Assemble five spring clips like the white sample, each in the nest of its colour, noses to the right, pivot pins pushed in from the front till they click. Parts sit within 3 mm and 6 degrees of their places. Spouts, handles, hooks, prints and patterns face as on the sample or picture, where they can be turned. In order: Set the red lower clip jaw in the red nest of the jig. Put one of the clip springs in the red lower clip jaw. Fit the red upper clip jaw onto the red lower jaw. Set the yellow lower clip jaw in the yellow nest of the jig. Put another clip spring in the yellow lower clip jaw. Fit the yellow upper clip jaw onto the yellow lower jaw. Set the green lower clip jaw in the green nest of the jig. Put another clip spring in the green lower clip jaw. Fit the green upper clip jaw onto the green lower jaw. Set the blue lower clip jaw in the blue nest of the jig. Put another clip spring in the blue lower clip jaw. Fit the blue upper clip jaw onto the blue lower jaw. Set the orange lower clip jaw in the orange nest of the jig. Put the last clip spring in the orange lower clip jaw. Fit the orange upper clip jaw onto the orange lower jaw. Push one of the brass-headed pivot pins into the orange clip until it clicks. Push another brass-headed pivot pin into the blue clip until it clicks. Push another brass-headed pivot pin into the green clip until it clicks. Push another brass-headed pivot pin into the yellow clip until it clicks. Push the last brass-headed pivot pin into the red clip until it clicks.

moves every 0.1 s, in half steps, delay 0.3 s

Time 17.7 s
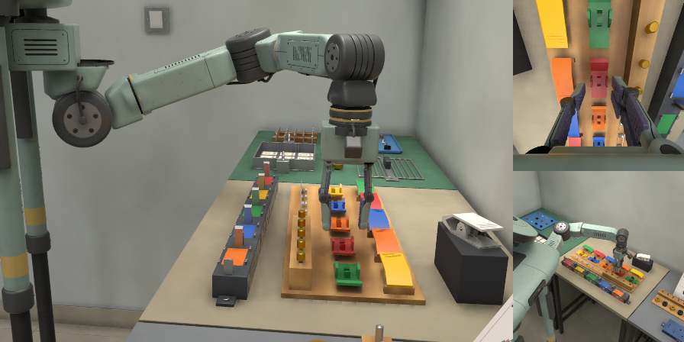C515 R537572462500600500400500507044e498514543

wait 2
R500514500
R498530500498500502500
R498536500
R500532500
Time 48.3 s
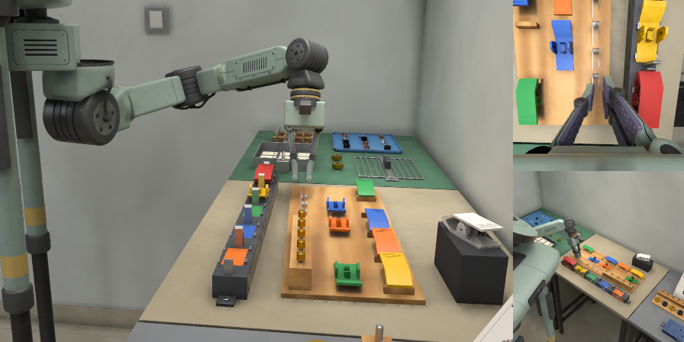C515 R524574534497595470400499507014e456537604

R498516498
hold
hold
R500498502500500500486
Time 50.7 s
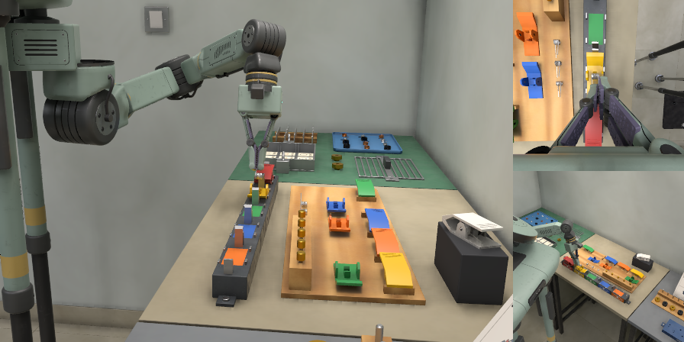C515 R501565519497595470400499508001e450531606

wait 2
R500506500
R500514500
R500520500
R500522500
R500520500
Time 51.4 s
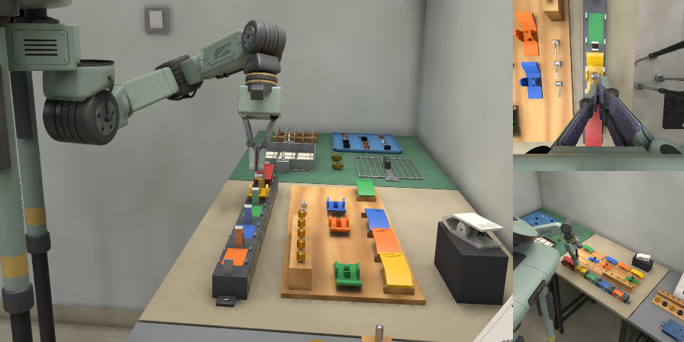C515 R501566519496595470400499508001e450532606

R500514500
R500508500
hold
hold
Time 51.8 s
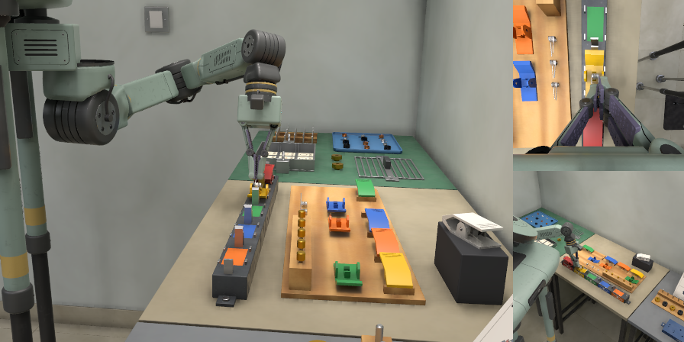C515 R501570519496595470400499508001e449534607

hold
R500500500500502500510
hold
hold
hold
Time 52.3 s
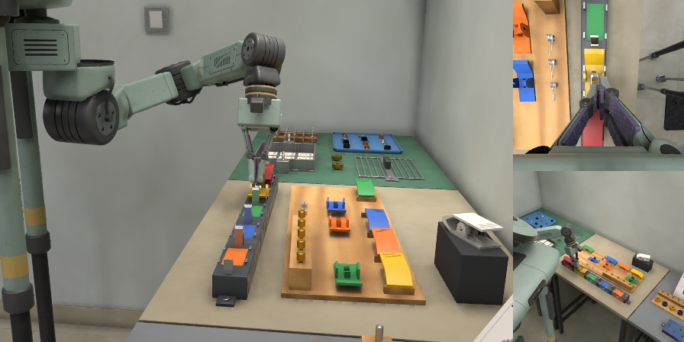C515 R501571519497595470400499508001e449535607

hold
R500500500500498500492
hold
hold
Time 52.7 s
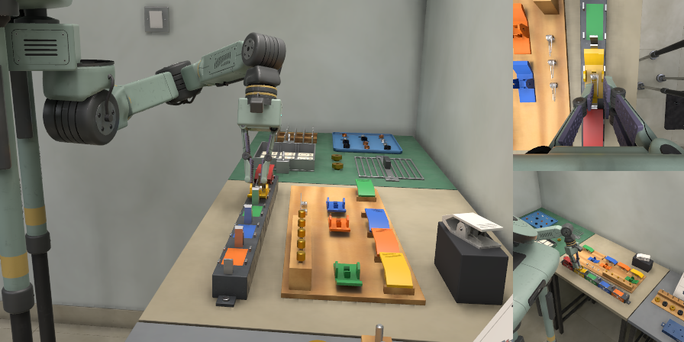C515 R501571519496595470400499509016e450535607

hold
hold
hold
R500484500
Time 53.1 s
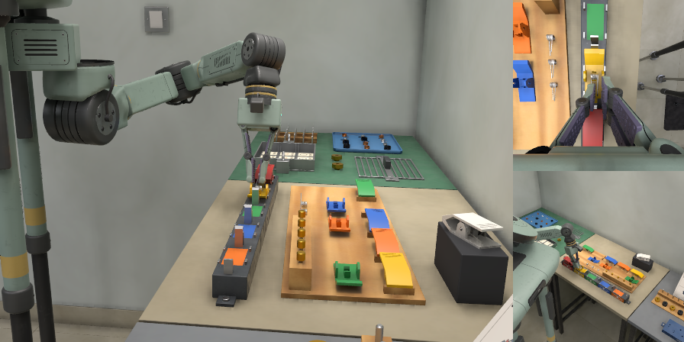C515 R501571519497595470400499508006e449535607

R503470496500500500538
R515464478504500499500
R528466454506500499500
R539474432508500499500
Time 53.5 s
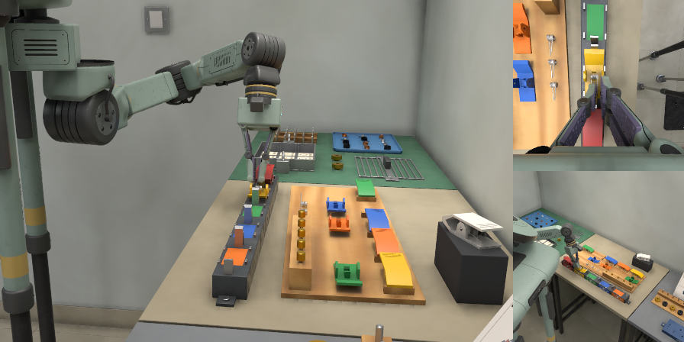C515 R501568519497595470400499508006e450533606

R547482417510500499500
R553490410510500499500
R553494412508500499500
R551496412508500499500
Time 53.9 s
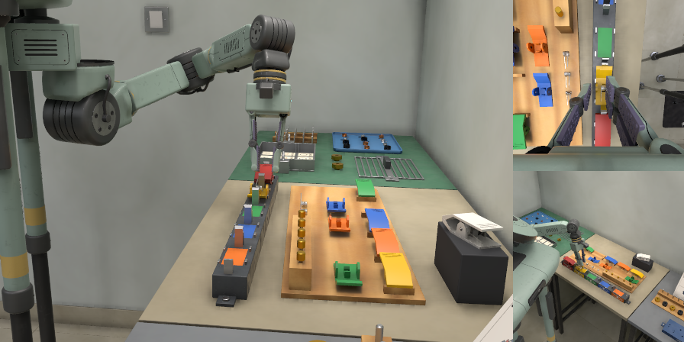C515 R508562508497597475400499508034e466522595

R553498410508498497500
R553502410508498497500
R553504412508500497500
R553506412508500497500
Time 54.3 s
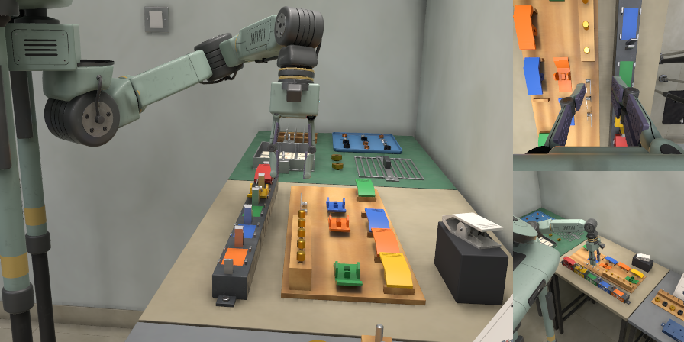C515 R519560488497598482400498508044e483515576

R553508412508498497500
R553510412508498499500
R553514412508500499500
R553518412508500497500
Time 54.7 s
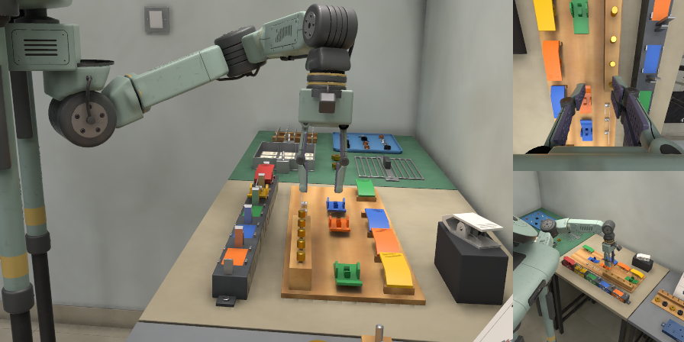C515 R531561469498599488400499508044e494513553

R553520412508500497500
R550524419508500497500
R547530425508498497500
R533532447
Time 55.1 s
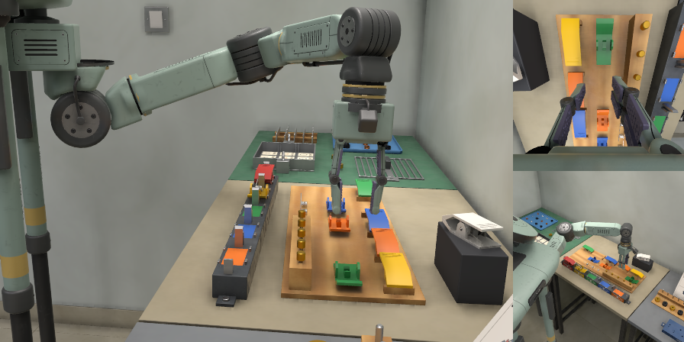C515 R542564449498600495400498507044e500515527

R518530471502500498500
R511518490
hold
hold
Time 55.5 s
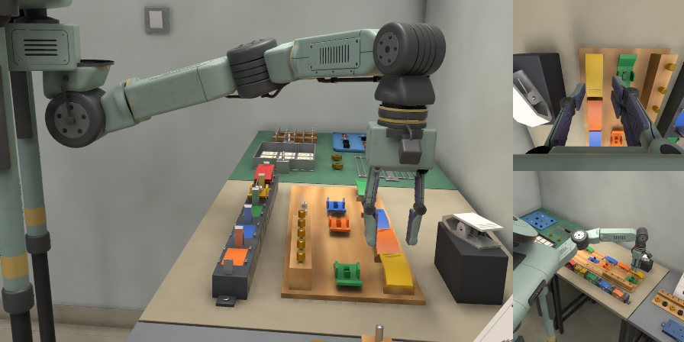C515 R550570435498600499400498506044e501520509

hold
hold
hold
hold
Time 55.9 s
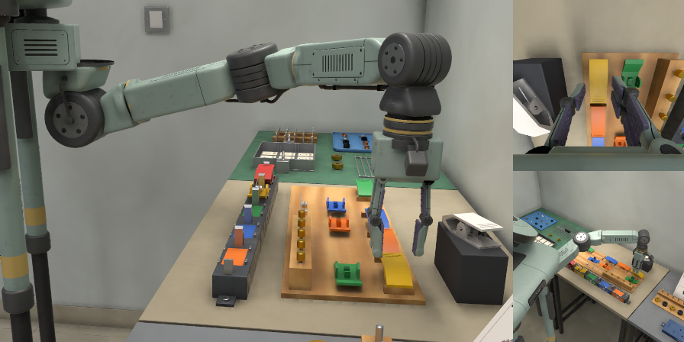C515 R551571434499600499400499507044e501520508

R498512502
R498524502
R500528500
R500524500
R500514500
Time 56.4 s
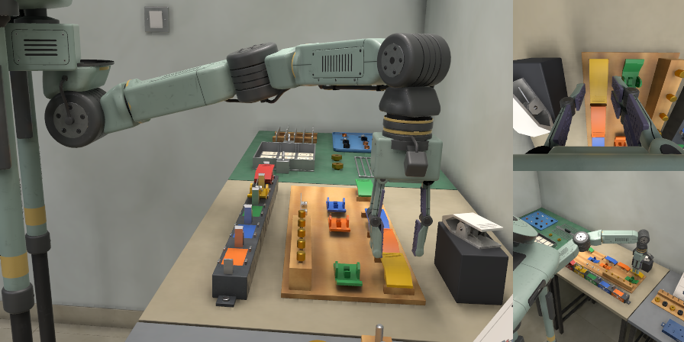C515 R551573434499600499400499507044e501521509

hold
hold
R500500500500500500460
R500500500500500500460
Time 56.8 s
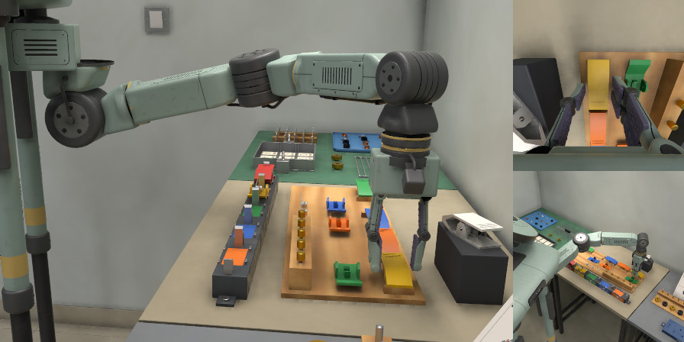C515 R551577434499600499400499506044e502523510

R500500500500500500460
R500500500500500500463
hold
hold
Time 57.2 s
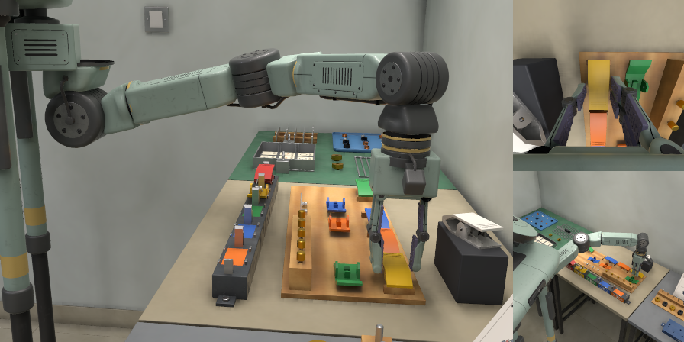C515 R551577434499600499400499506037e502523510

hold
hold
R498486502
R493470509
R478458533
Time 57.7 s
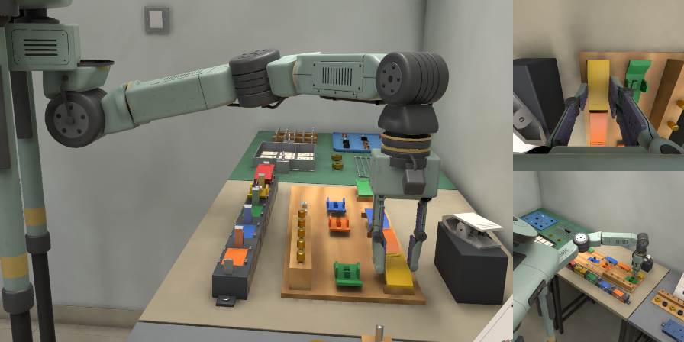C515 R551577434499600499400499506033e502523510

R464456561
R452462579500502500500
R447470584500502502500
R445474588
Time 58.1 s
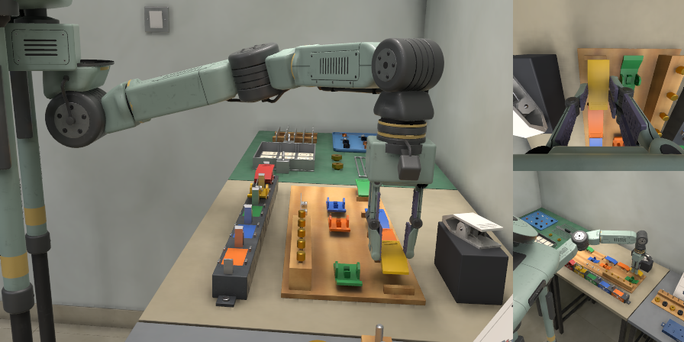C515 R549572437499600500400500507033e501519514

R445478588
R445482588
R445484588500502502500
R443486590
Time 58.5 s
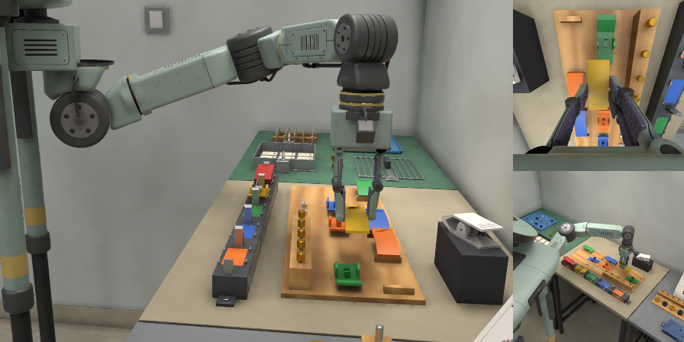C515 R537564458500600499400500507033e497511543

R443488590
R445490590
R444494592
R443496590502502502500
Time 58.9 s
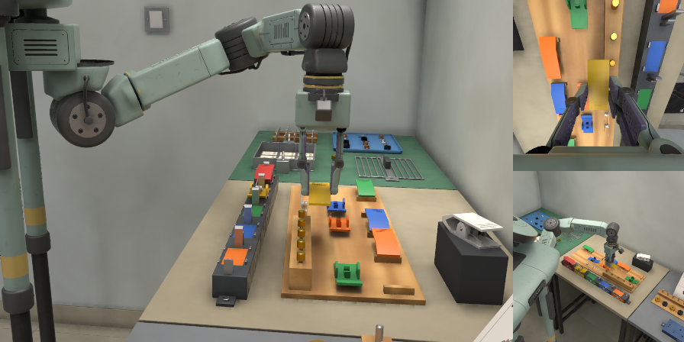C515 R526561475500600499400500508033e491509558

R443500590
R445506588501502504500
R448514582
R465520557
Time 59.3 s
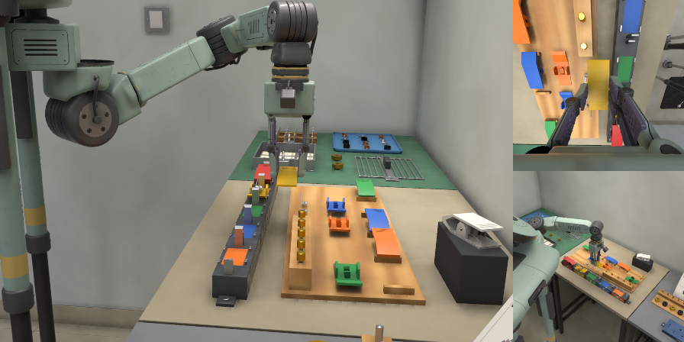C515 R514559494500600499400501509033e478508578

R480522533
R492516515
hold
hold
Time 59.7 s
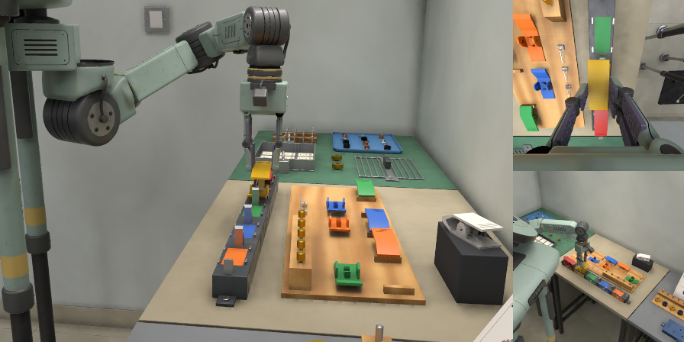C515 R503562511499600499400499510033e465512592

hold
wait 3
R500508500
R500514500
R500520500
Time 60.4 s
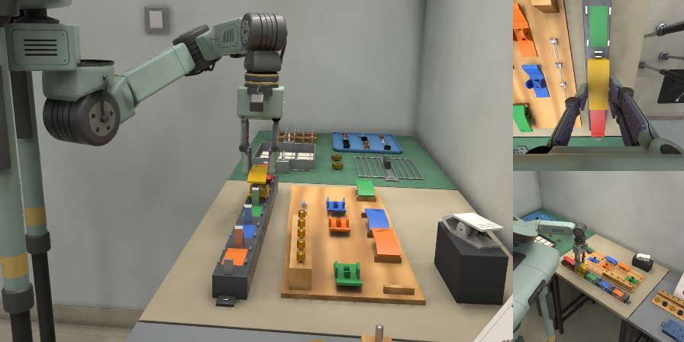C515 R502564513499600499400499510033e464513594

R500522500
R500518500
R500514500
R500508500
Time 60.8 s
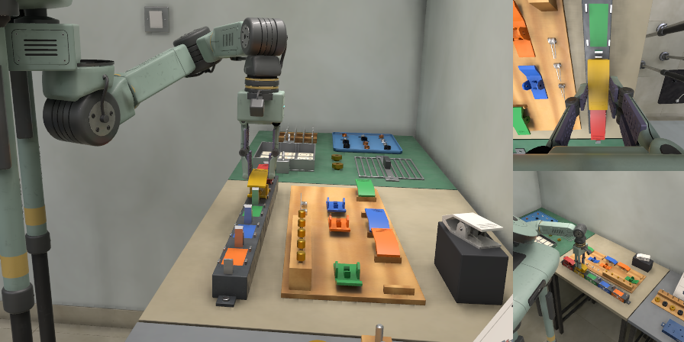C515 R502567513499600499400499510033e464515594

hold
hold
R500502498500500500511
hold
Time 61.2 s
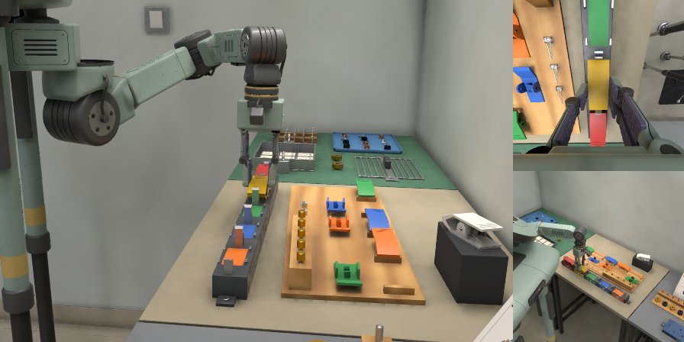C515 R502570513499600499400499510033e464516594

hold
hold
hold
hold
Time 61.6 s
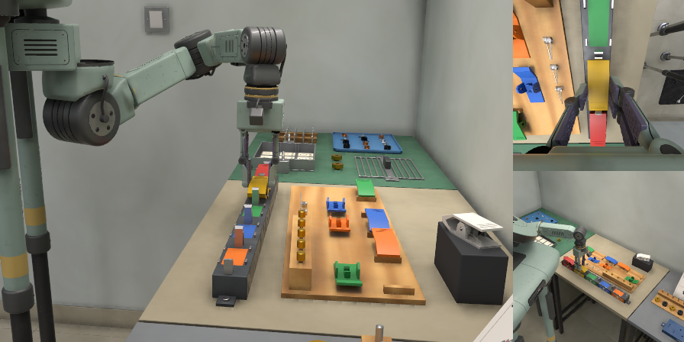C515 R502570512499600499400499510041e464516594

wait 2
R500486500
R501472496
R511466474
R522466451
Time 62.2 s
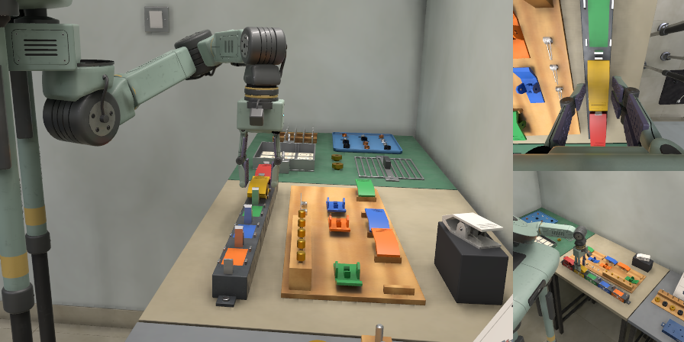C515 R502570513499600499400499510045e464515594

R531474427500498500500
R537484414
R538492410e570498422
R538496408e572516420
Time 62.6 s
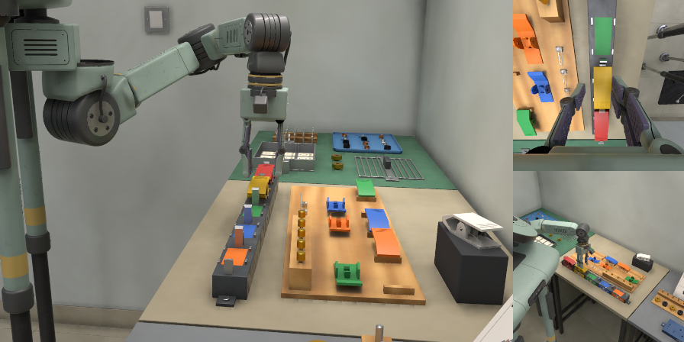C515 R506562505499600499400499509045e472510586

R538500408e564514419
R538504408500498498500
R538506408
R538508410
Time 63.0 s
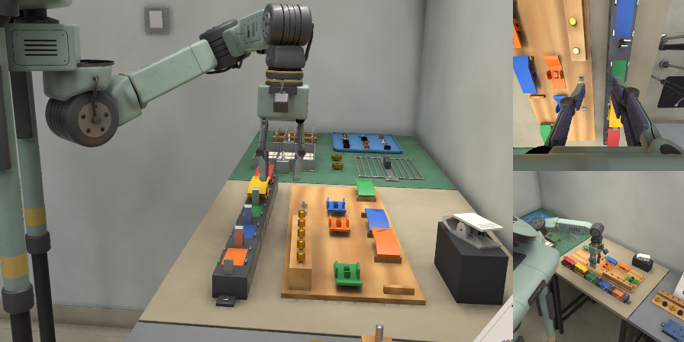C515 R513561488498600500400498509045e484511572

R539510412
R538514410498498498500
R536518410
R538520410
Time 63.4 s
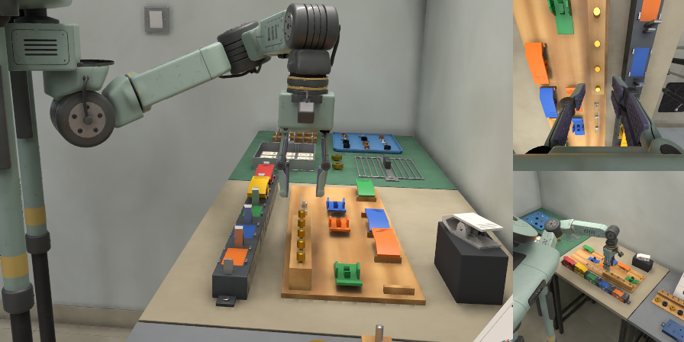C515 R522562465498600500400498508045e496511547

R537526414500500498500
R534532425
R523534448
R513530474
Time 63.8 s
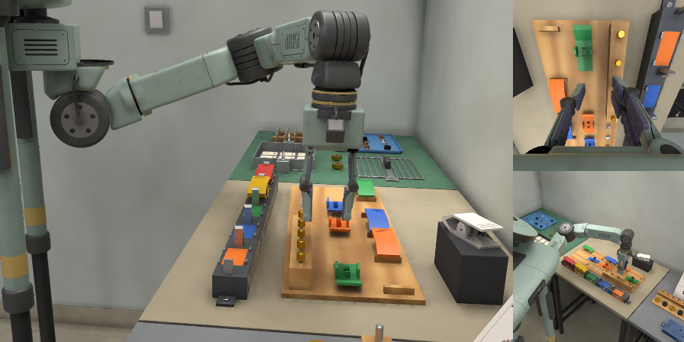C515 R529565448498600500400498507045e500514532

R507516491
hold
hold
hold
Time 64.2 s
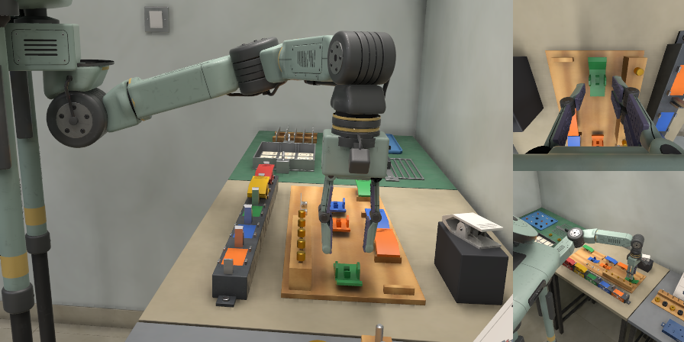C515 R535572436499600500400499507045e501518519

hold
hold
hold
R500516500
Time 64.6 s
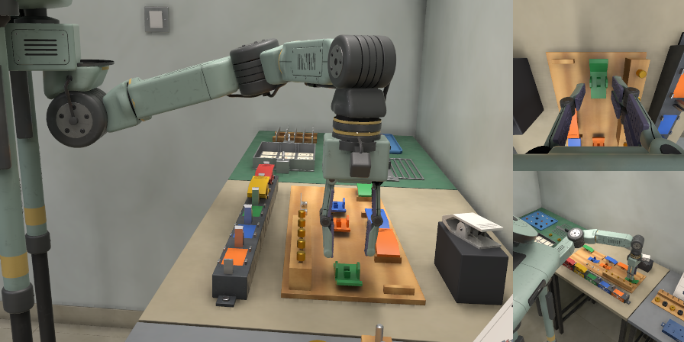C515 R535572435499600499400499507045e502518519

R498530500
R500536500
R500532500
R500518500
R500506500
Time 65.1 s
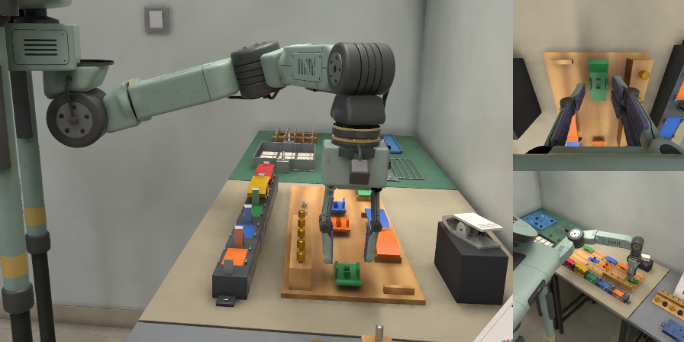C515 R535576435499600500400499507045e502520520

hold
R500500500500500500460
R500500500500498500460
R500500500500498500460
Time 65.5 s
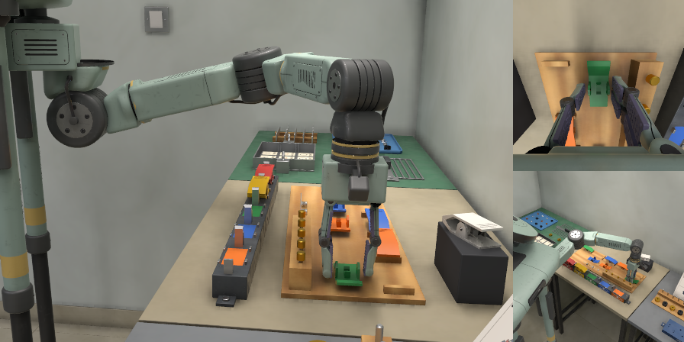C515 R535580435499600499400499507045e503522520

R500500500500500500461
hold
hold
hold
